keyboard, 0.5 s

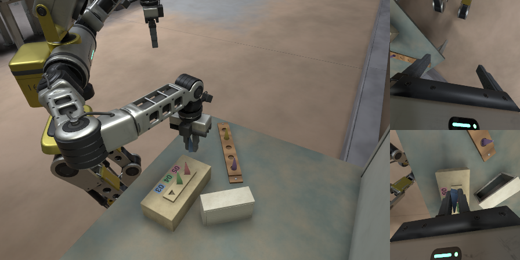R -23 567 580, 1 100 0, 92 0 -39, 14. L -165 385 982, 0 100 0, -19 0 98, 110. Base. Camera 728, -1 65 76, 100 2 0

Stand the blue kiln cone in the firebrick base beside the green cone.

R> a51 r4 s92 e6 x7
